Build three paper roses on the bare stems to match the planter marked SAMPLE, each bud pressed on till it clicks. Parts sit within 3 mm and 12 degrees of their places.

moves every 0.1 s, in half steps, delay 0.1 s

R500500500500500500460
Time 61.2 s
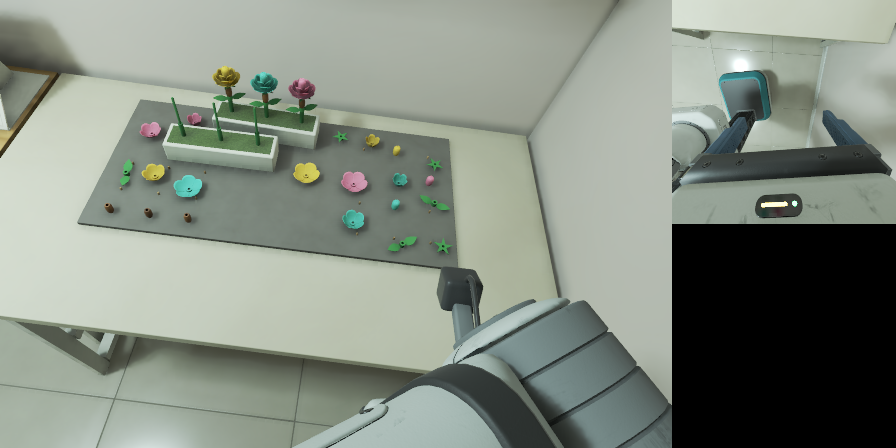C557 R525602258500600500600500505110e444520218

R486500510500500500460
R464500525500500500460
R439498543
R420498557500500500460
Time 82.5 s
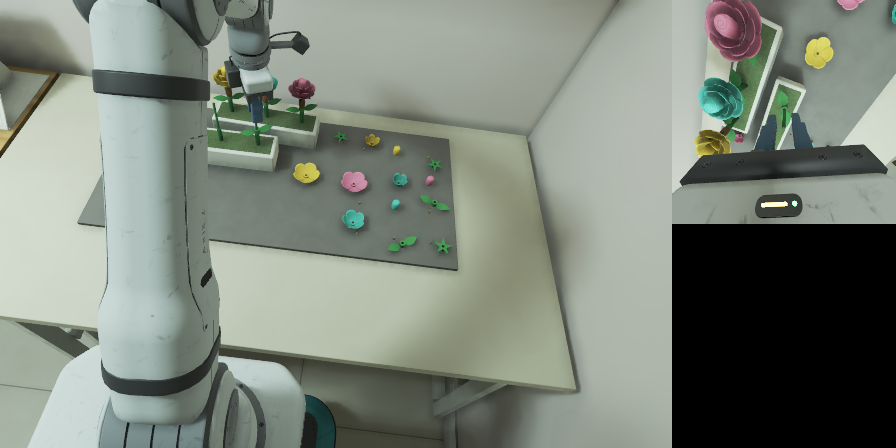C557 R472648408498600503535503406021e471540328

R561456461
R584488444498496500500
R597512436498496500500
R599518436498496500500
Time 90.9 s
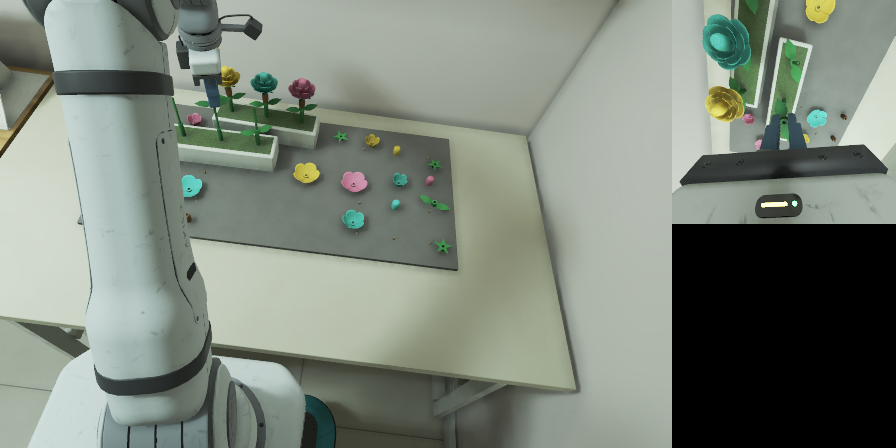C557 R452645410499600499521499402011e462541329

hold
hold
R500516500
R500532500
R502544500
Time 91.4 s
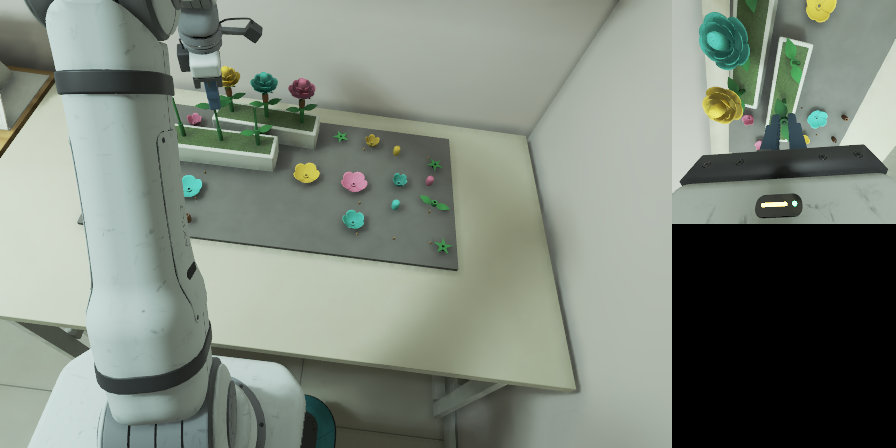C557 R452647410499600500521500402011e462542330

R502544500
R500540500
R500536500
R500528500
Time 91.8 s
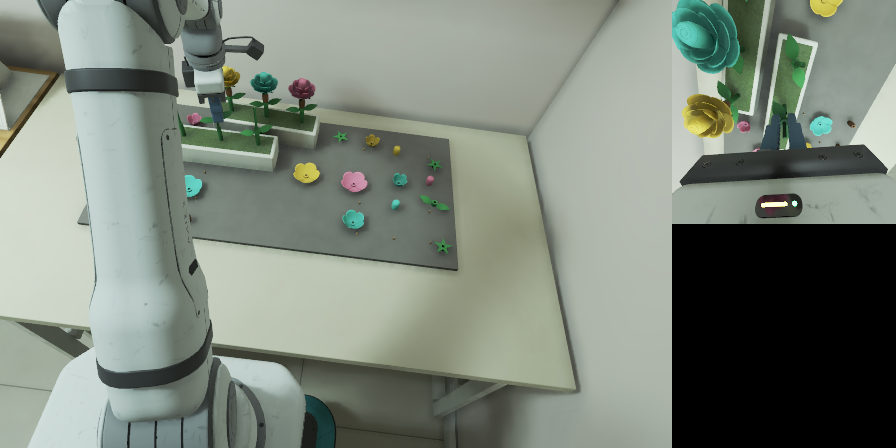C557 R452656410500600499521500402011e461545333

R500520500
R500512500
R500506500500498500511
hold
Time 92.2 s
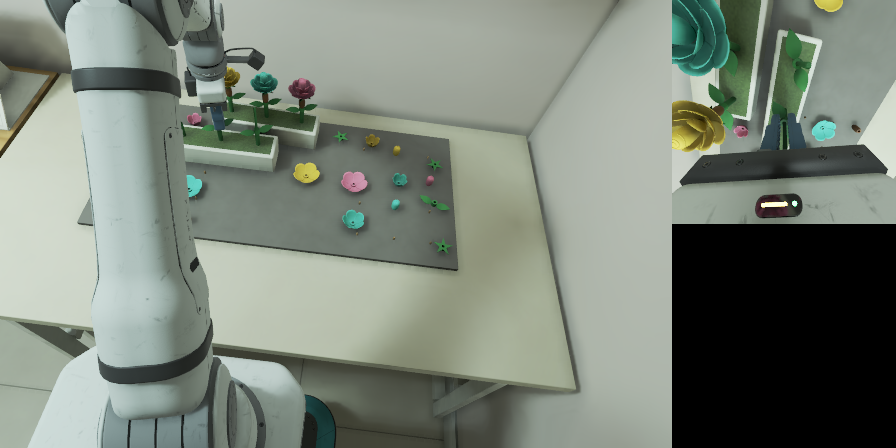C557 R452660410499600499521500402011e461546335

hold
hold
hold
hold
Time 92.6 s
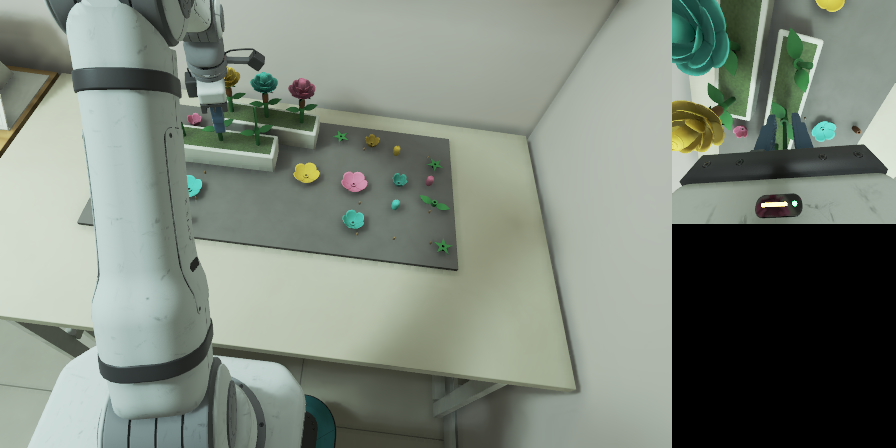C557 R452661410499600499521499402022e461547335

R500478500
R500456500
R500440500
R503438496500502500503
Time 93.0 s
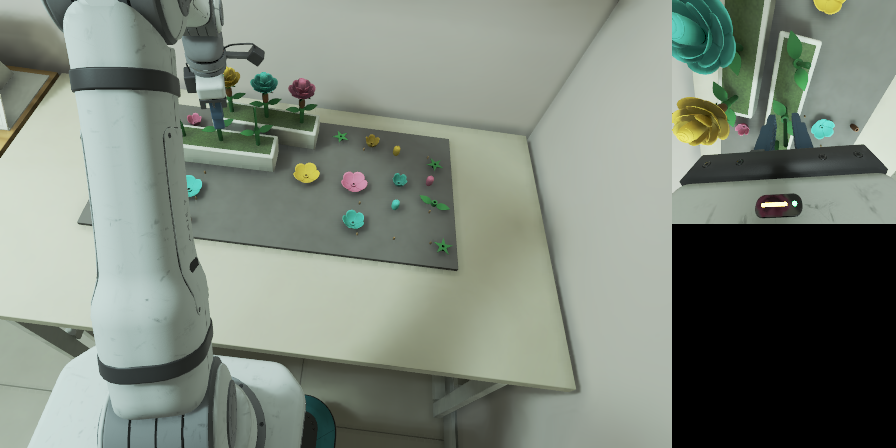C557 R452657410499600499521500402022e461545334

R515430496500504500500
R536424491500506500500
R569444484500510500500
R599474477500514500500
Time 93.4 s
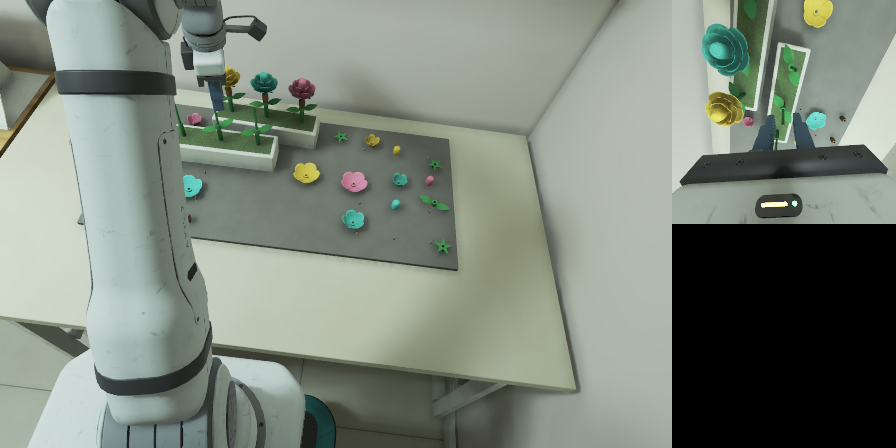C557 R455643409499600500519500402025e463540328

R615498473500518500500
R619508474498518500500
R617514474498518498500
R617518474500520498500
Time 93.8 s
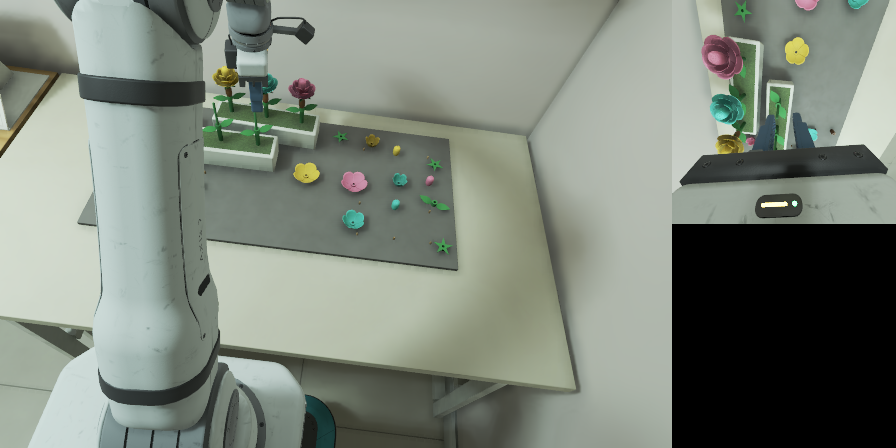C557 R477640404499600500508500400025e472536323

R615520473500520500500
R615520473500520500500
R615524475500520498500
R615526475500522498500
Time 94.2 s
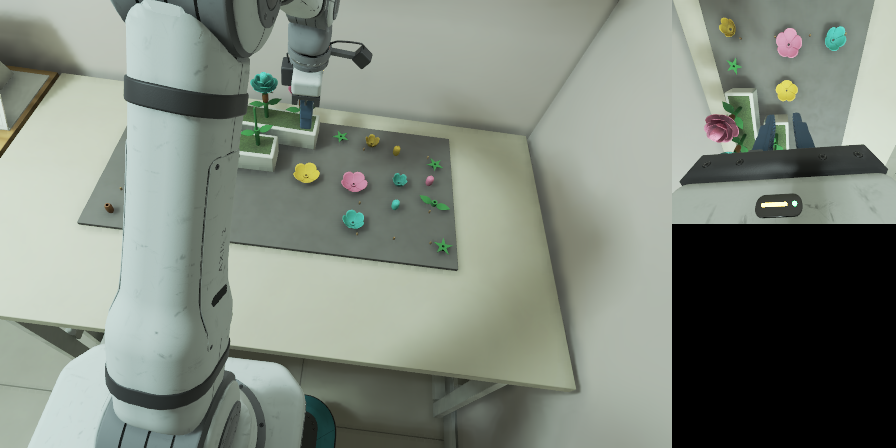C557 R500644399499600500494500400025e482536322

R615526473500522500500
R615528473498522500500
R613532475498520498500
R611534475500520498500
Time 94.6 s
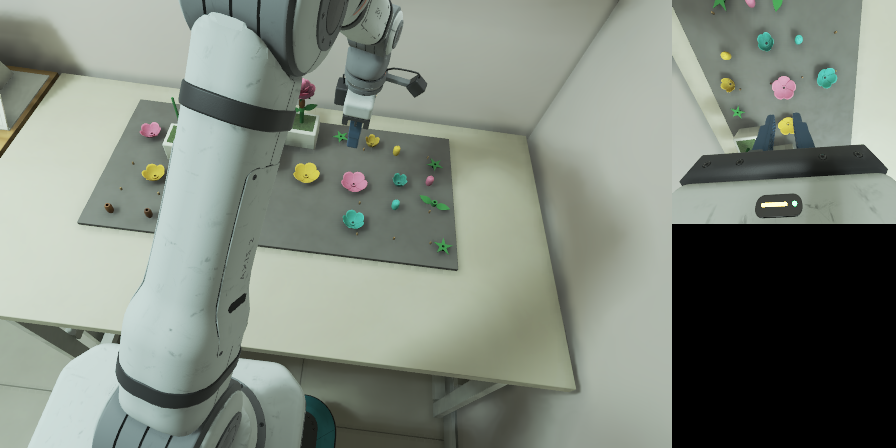C557 R523650394499600500479499402025e493539322

R611536475500520498500
R613538475500520500500
R611542477500518500500
R607546476500516498500
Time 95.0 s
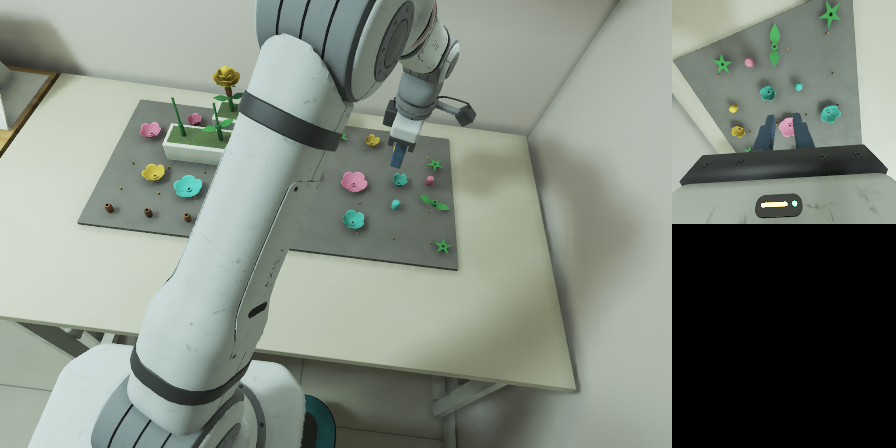C557 R546657389499600499466499406025e505545324

R594550478500514498500
R578554482500512498500
R550550490500510500500
R525540494
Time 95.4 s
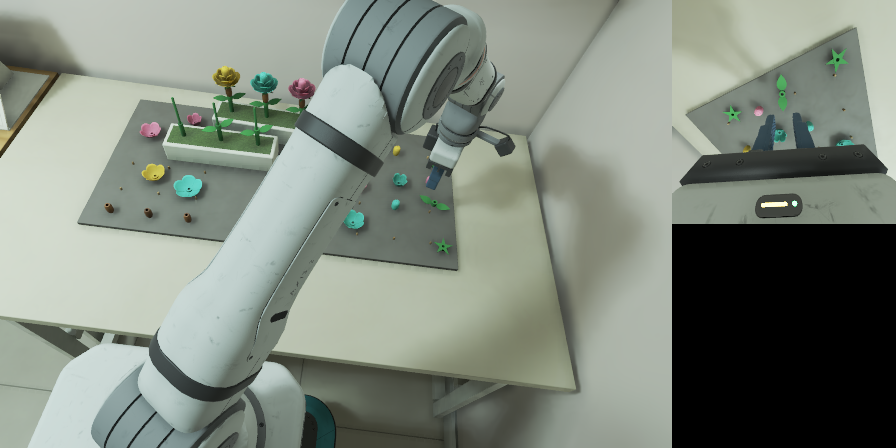C557 R565667385499600500456499410025e517554325

R506522499
hold
hold
hold
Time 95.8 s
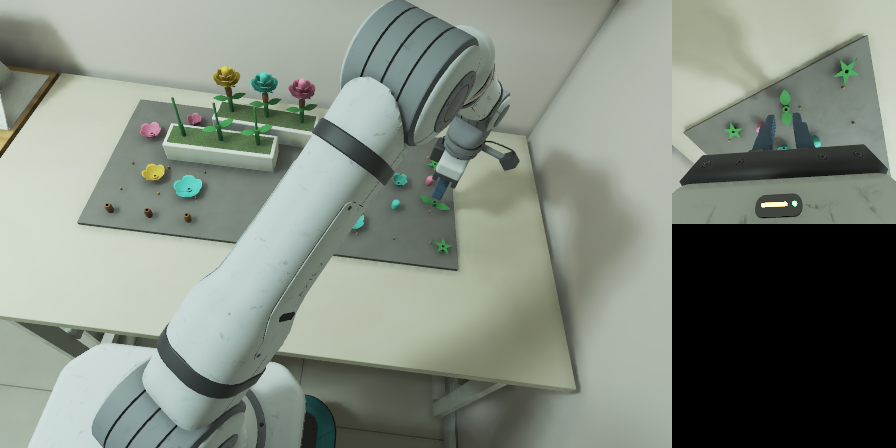C557 R568672384499600500454499411025e521558327

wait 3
R500516498500500500497
R501530496
R499540496
R500534498
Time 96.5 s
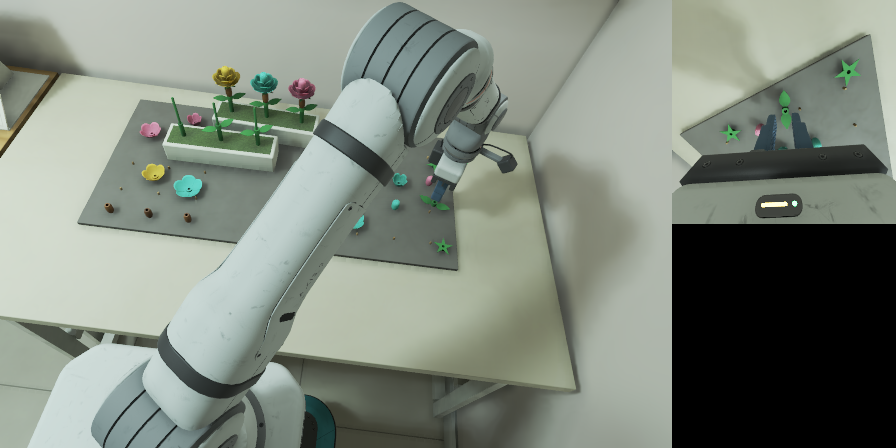C557 R568675383499600499454499411022e521559327

R498528498
R500520498
hold
hold
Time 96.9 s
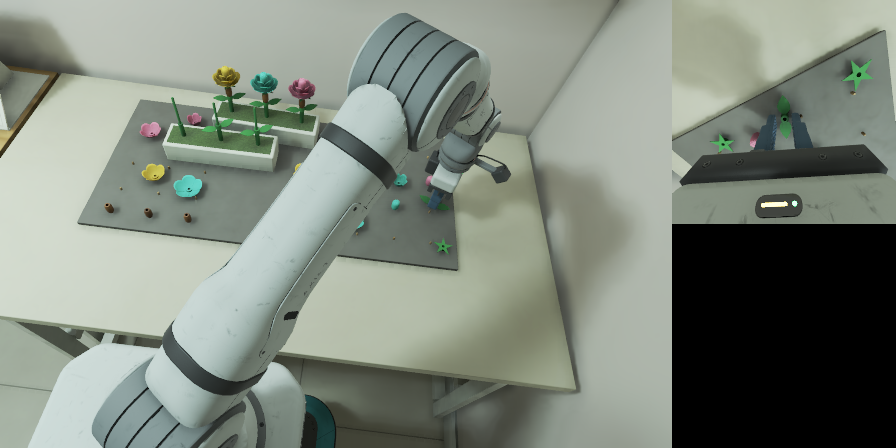C557 R568681383499600499454499411022e523562329

R500500500
R500500500500502498497
hold
R500498500500500500497
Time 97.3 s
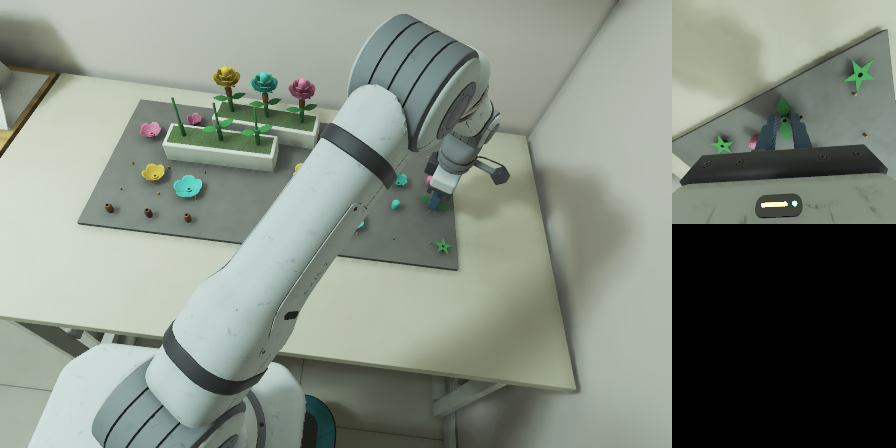C557 R568682383500600500454499411019e523562329

R500498500500498500497
R500500500500500500497
R500500500500500500497
R500500500500500500497
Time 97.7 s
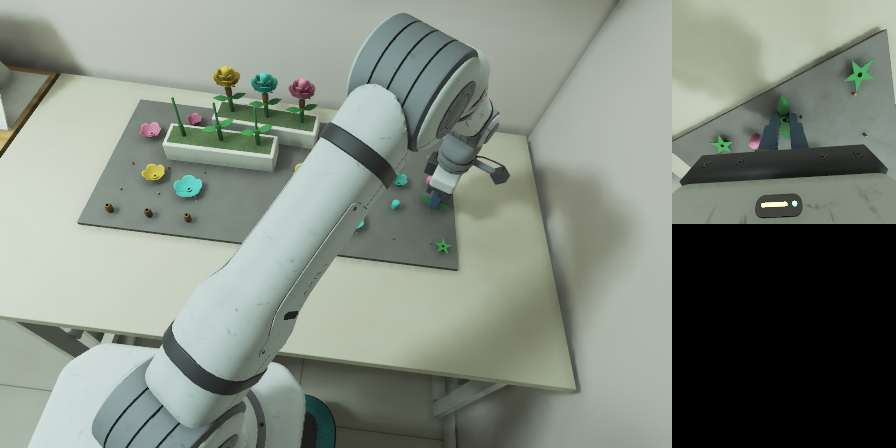C557 R568682383500600500454499411013e522562329

R500500500500500500497
hold
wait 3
R498478500
R490456502500496500500
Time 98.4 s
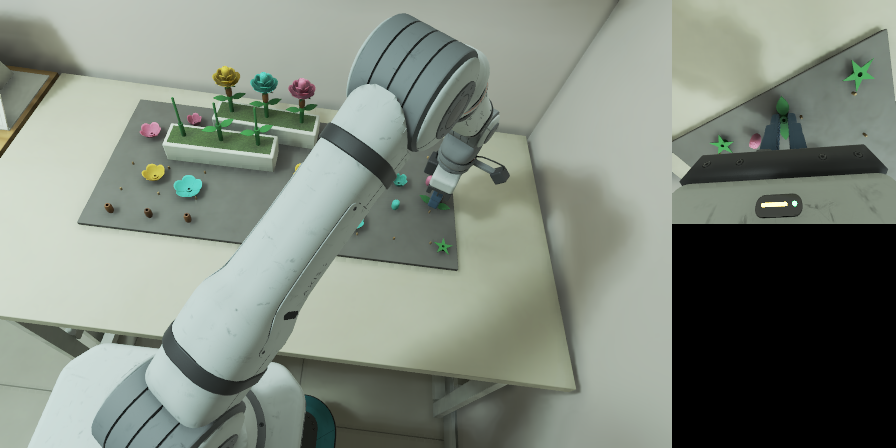C557 R568681383500600499454499411011e522562329

R465436507500492500500
R435434512500488500500
R414434517500486500500
R404440518500484500500
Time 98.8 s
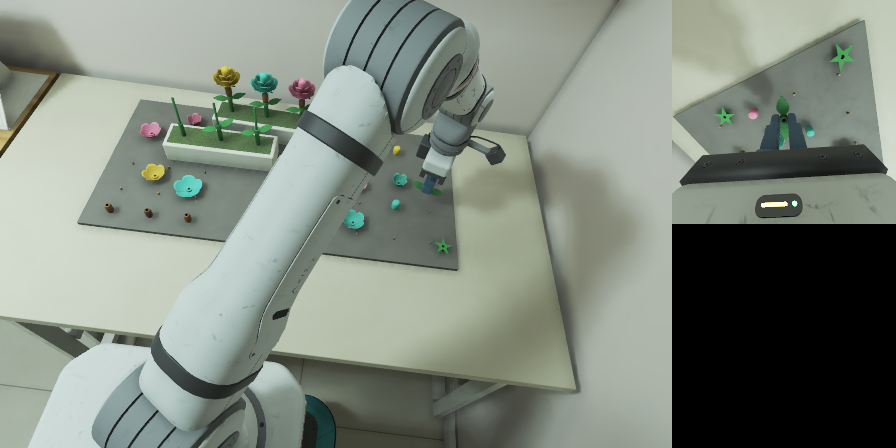C557 R559669385500600500459500409011e516555327

R400446519500484502500
R398450521500482502500
R395454522500482502500
R396456520500480500500
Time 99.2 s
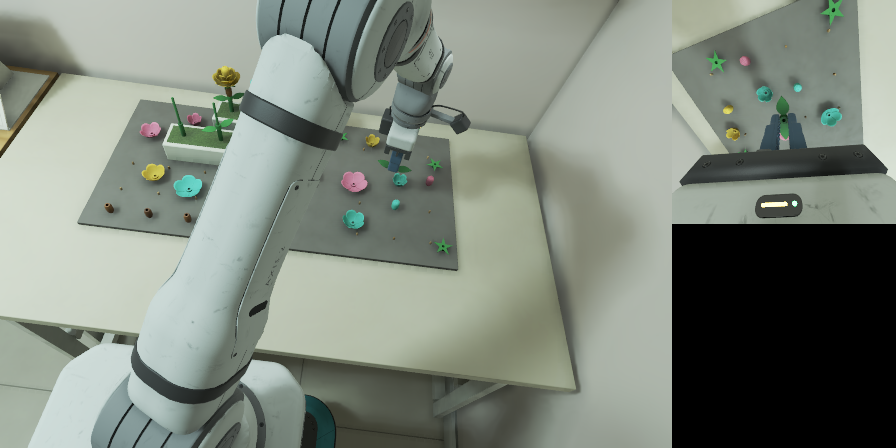C557 R539659389500600500471500404011e504545324

R394458520500480500500
R393458522500480500500
R393462522500480502500
R393462522500480502500
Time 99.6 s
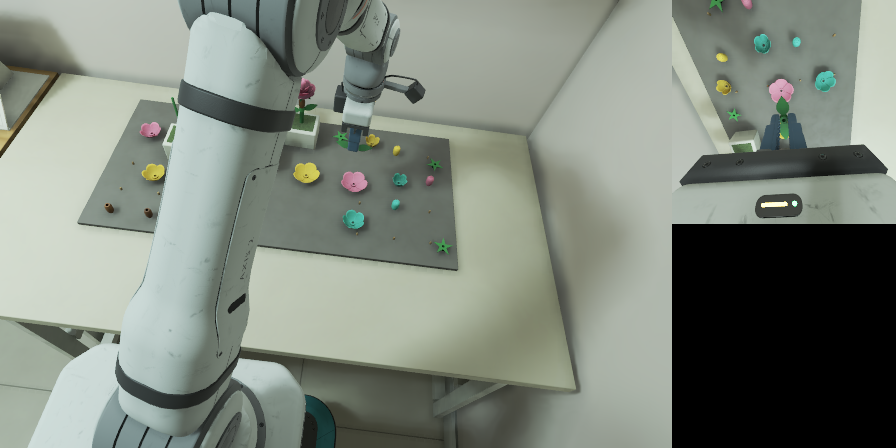C557 R518650393500600500484500401011e492539322

R394464520500480502500
R391464522500480500500
R391468522500480500500
R391468524500480502500
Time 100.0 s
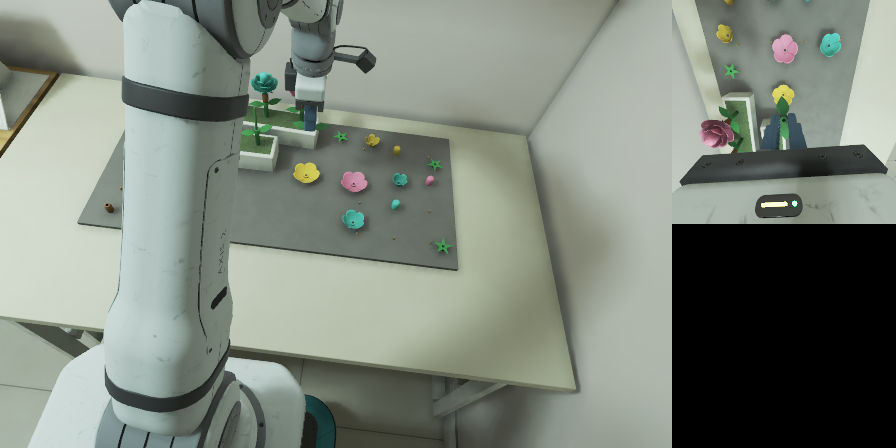C557 R496643398500600500498500400011e481535320

R391470522500480502500
R391472522500480502500
R389474521500480500500
R389474523500480500500
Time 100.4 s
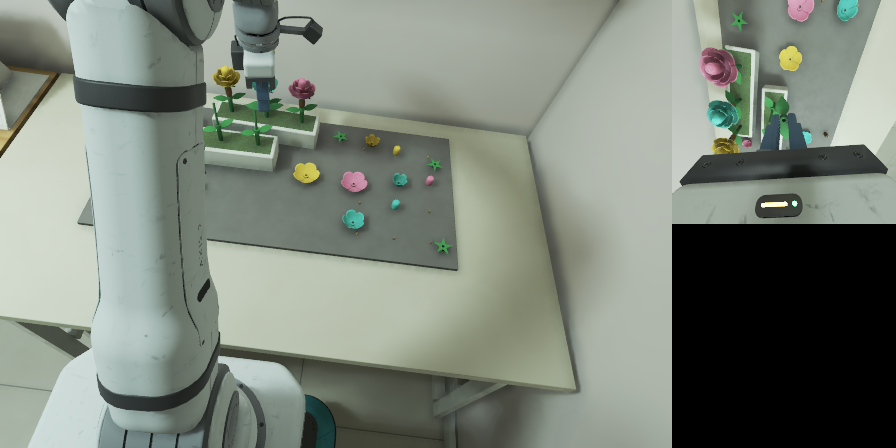C557 R474637402500600499512499401011e472534320

R389478523500480502500
R389480523500482502500
R389484523500484502500
R389490521500484500500
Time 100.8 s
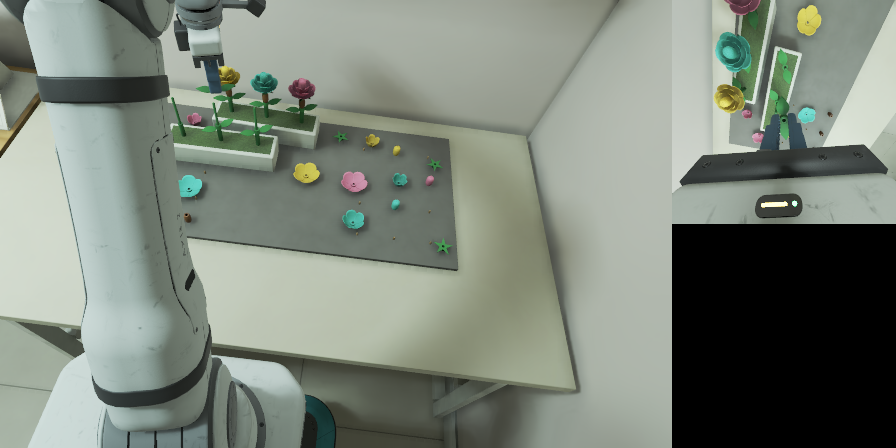C557 R452633407500600499525499403011e463536322

R400506521500486500500
R414518517502488500500
R448528512502492502500
R477528505
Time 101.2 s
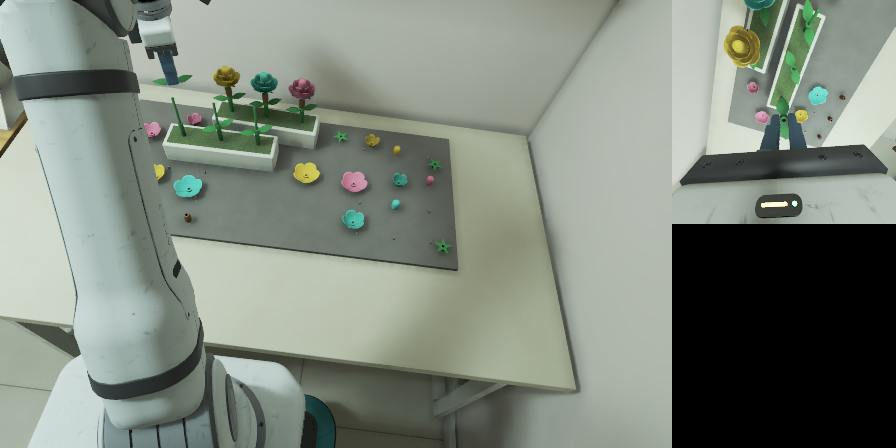C557 R433634411501600500534499406011e454540327

R496518501
R498508500
hold
hold
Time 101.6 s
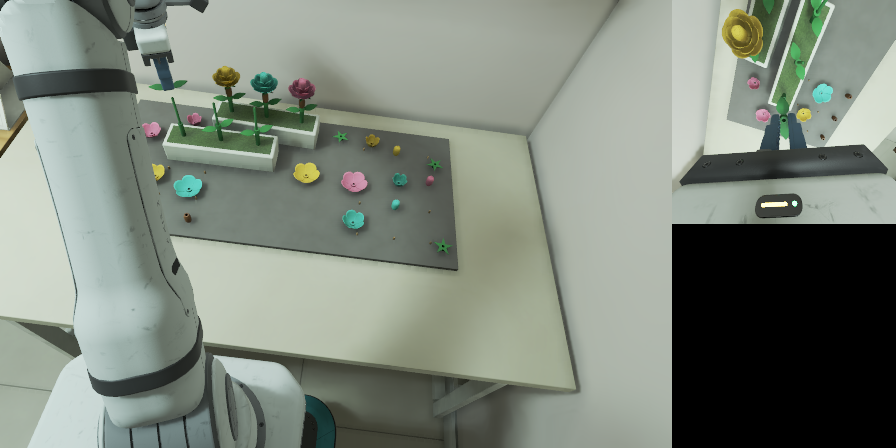C557 R431638411500600500535500406011e453542328

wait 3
R502502500
R500506500
R500510500
R500512500
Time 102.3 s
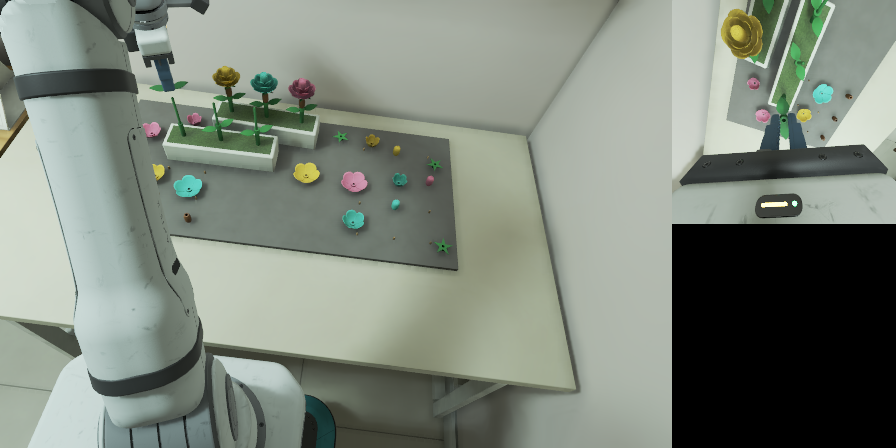C557 R432639411500600500535500406011e453542329

R500512500
R500512500
R500512500
R500512498
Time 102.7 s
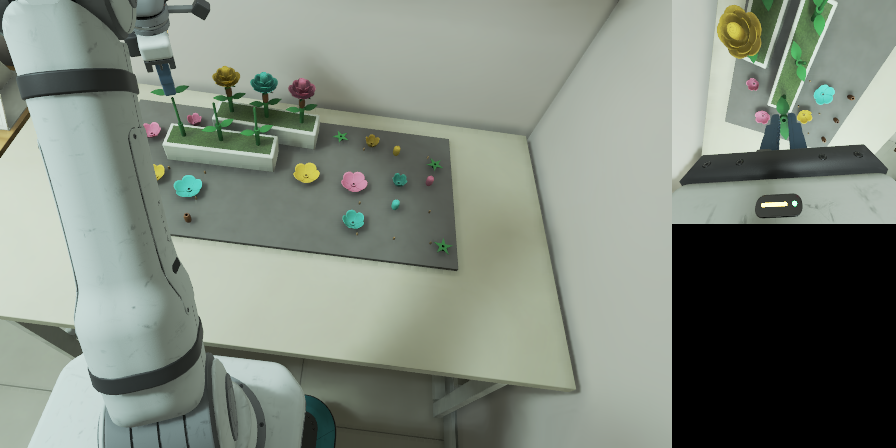C557 R432641411500600500535500406011e453543329

R500512498
R500512500
R500512500
R500512500
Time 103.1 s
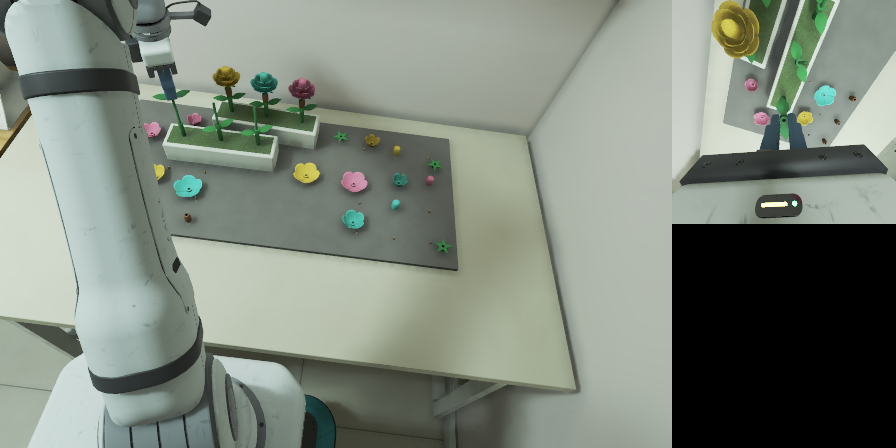C557 R432644411500600500535500406011e452543330

R500512500
R500512500
hold
hold
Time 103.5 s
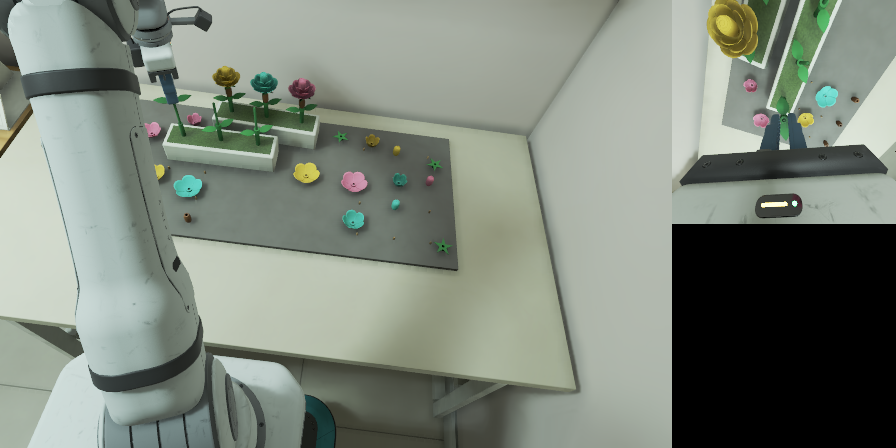C557 R432646411500600500535500406011e452544331

hold
R500516500
R500532500
R500544500
R500542500
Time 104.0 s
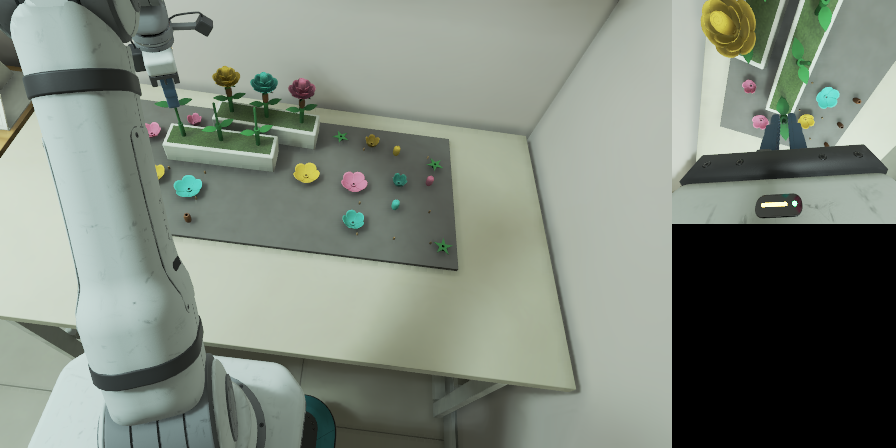C557 R432649411500600500535500406011e452545332

R500540500
R500536500
R500528500
R500520500
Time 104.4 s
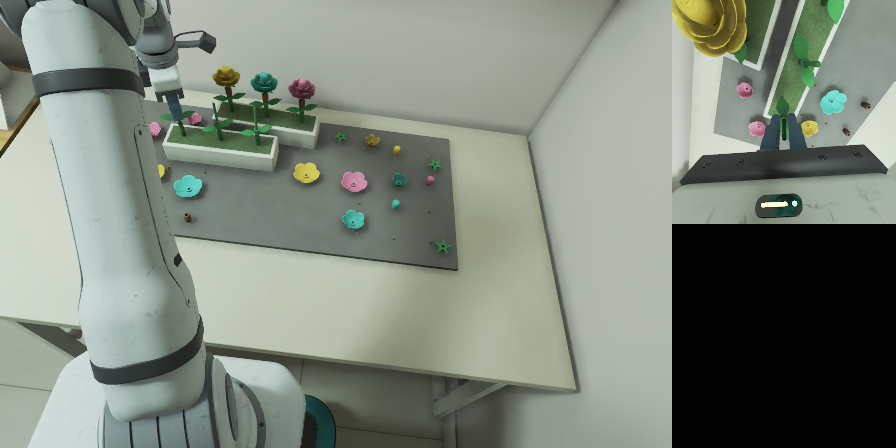C557 R432657411500600500535500406011e451548335

R500512500
R500504500500500500510
hold
hold
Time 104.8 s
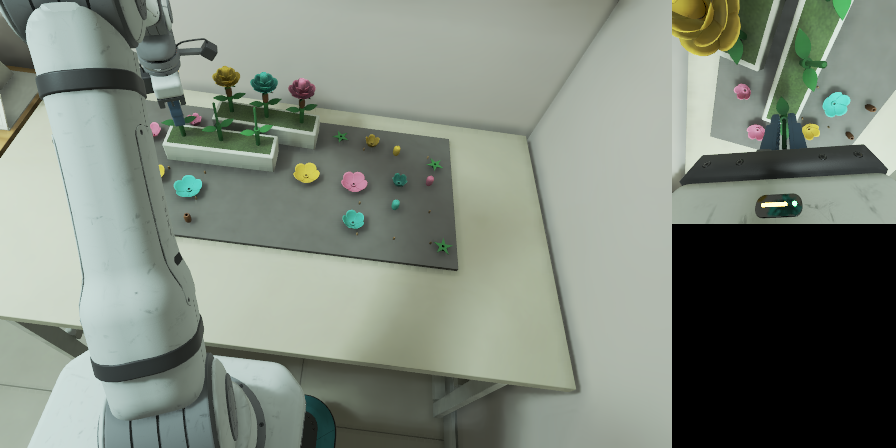C557 R432660411500600500535500406011e451549336

hold
hold
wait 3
R500480498
R500460498
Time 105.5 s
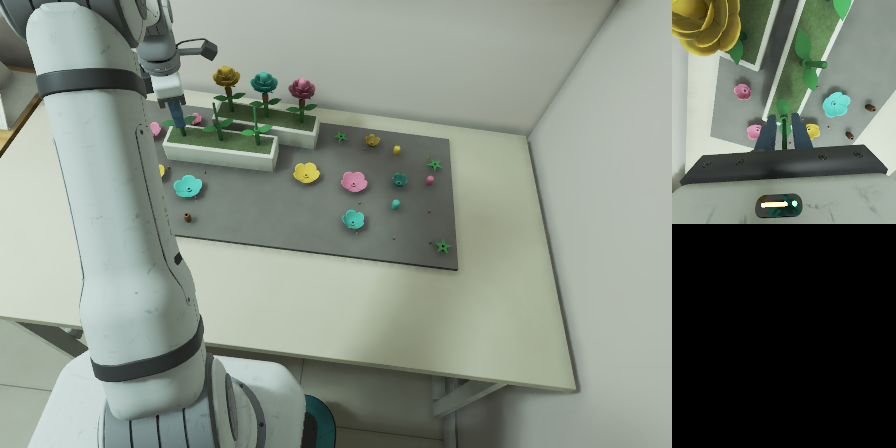C557 R432660411500600500535500406021e451550336

R500444500
R500442498500500500505
R501430492500496500500
R503426478500492500500
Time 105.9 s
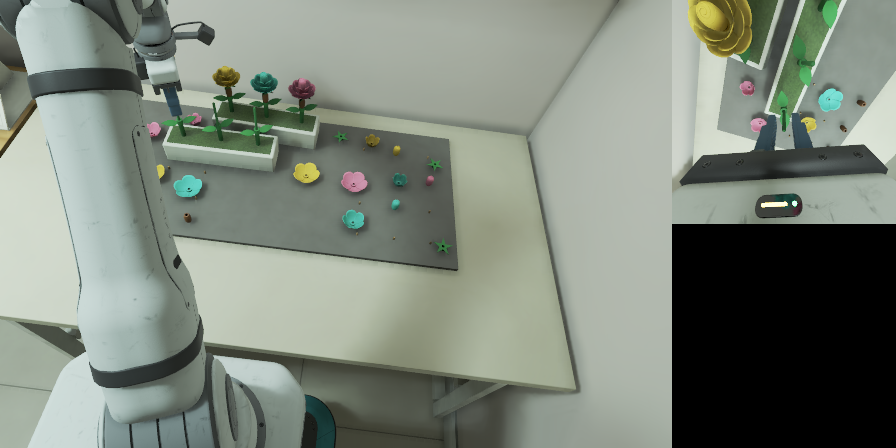C557 R432651411500600500535500406021e452546333

R511452445500486500500
R518492412498482500500
R520526396498478500500
R520542396500476500500
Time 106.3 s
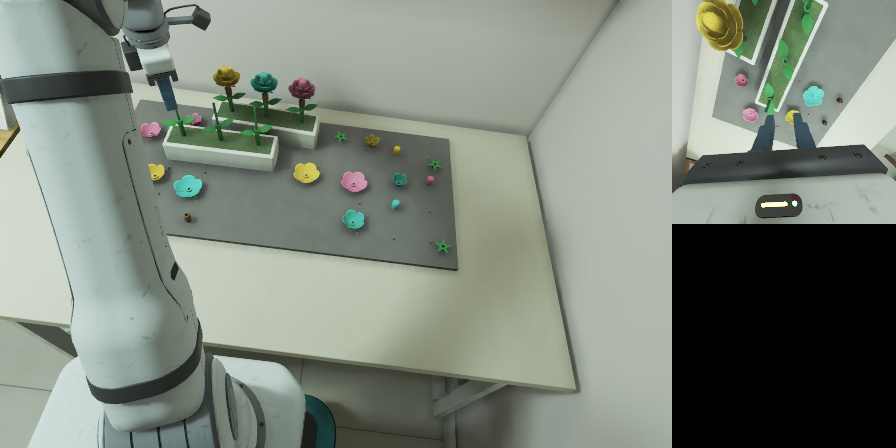C557 R433642401500600500543500410026e454537323

R519556402500476500500
R519562406500476500500
R518568412498476500500
R517572416498478500500
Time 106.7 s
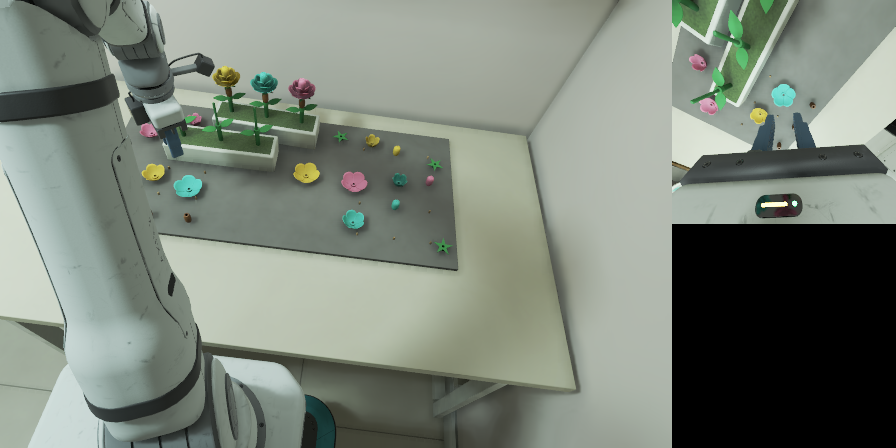C557 R437652381500600500557500418026e456531314

R515574431500480500500
R510570447500484500500
R507558471500490500500
R502542486
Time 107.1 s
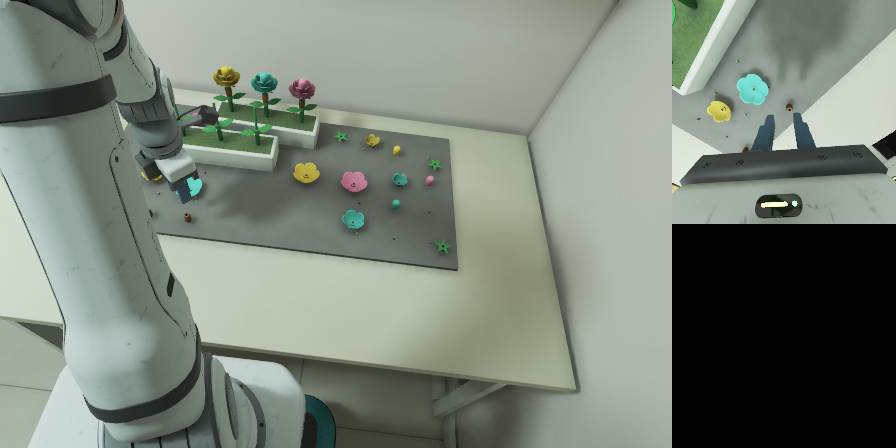C557 R440666367500600500568500427026e455532315

R501522496500498500500
hold
hold
hold
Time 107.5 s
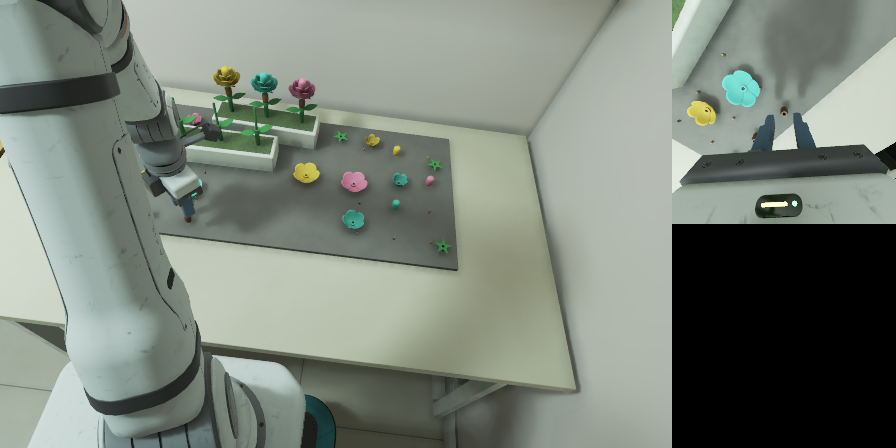C557 R441672365500600500570500429026e454534318

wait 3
R500514500
R500530500
R498538500
R498534498500500500497
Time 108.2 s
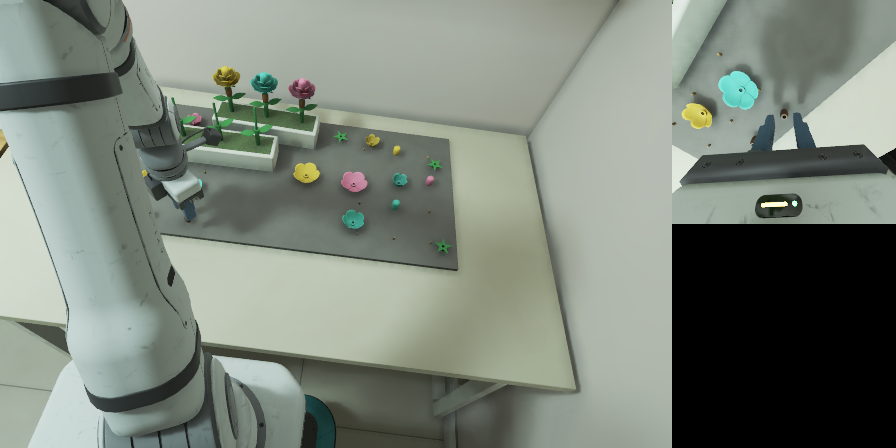C557 R441676365500600500570500428026e453536320

R500526498
R500518498
hold
R500502500
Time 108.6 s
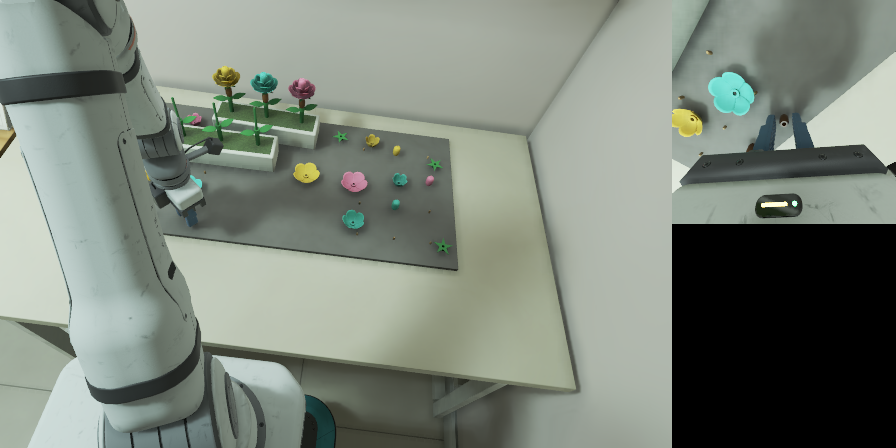C557 R440681365500600500570500428023e452539324

hold
R500500500500500500497
hold
R500500500500500500497
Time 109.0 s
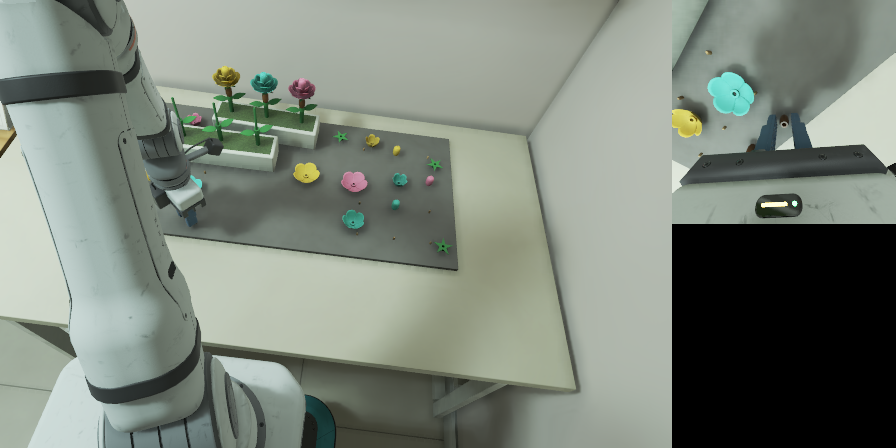C557 R440681365500600500570500428020e452539324

hold
R500498500500500500497
hold
R500500500500500500497
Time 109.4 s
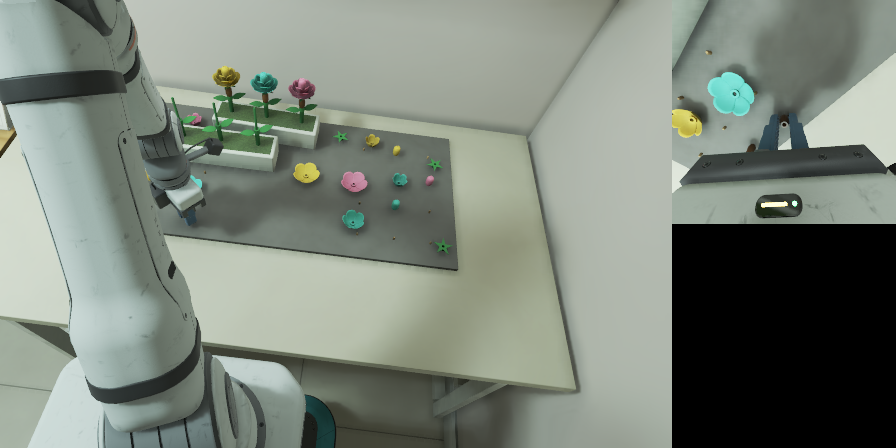C557 R440681365500600500570500428014e452539324

hold
R500500500
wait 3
R502478500
R503454505
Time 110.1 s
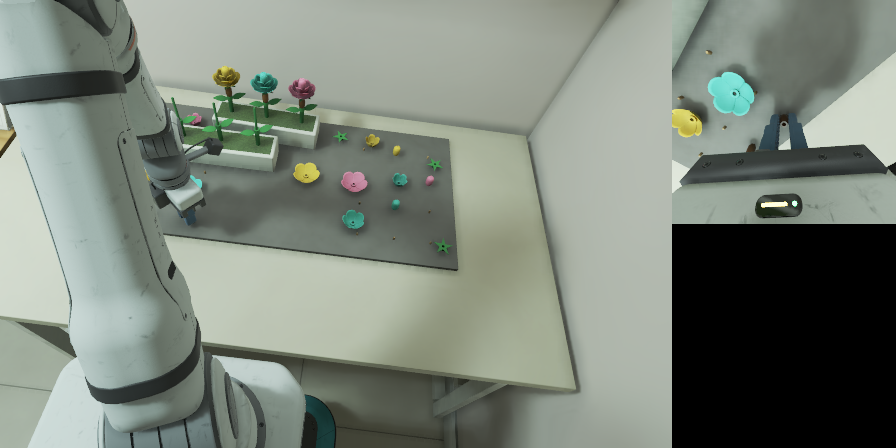C557 R440681365500600500570500428013e452539324

R513428518
R525416536
R538412554
R545416562
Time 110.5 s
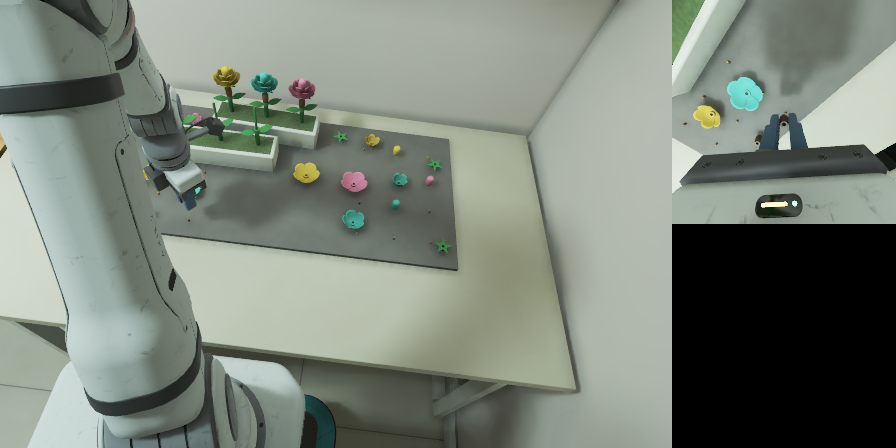C557 R443668368500600500570500428013e456533317

R550422566
R552426571
R555430575
R557434578
